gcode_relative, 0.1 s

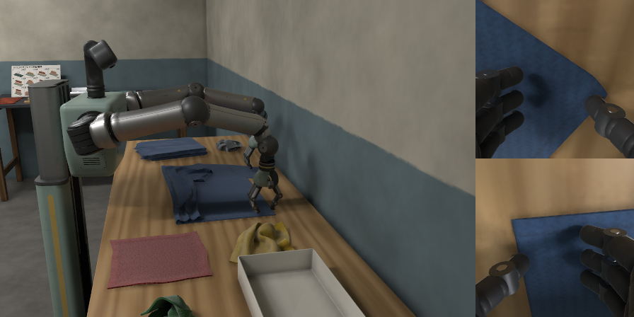R 662 -138 25, -4 0 -100, -99 -14 4, 45, tips 0 -32 144, 23 31 147, 0 31 147, -23 30 147. L 693 368 29, -3 1 -100, 99 14 -3, 55, tips 0 37 145, 23 -36 146, 0 -36 147, -23 -36 146. Base. Camera 450 -1653 674, 7 95 -29, 100 -7 0

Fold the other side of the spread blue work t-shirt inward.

T1 G91 G1 X-0.1 Y-0.2 Z-1.2 A0.0 B0.0 C0.0 S45.3
T2 G91 G1 X0.1 Y0.0 Z-0.8 A0.0 B0.0 C0.0 S55.2
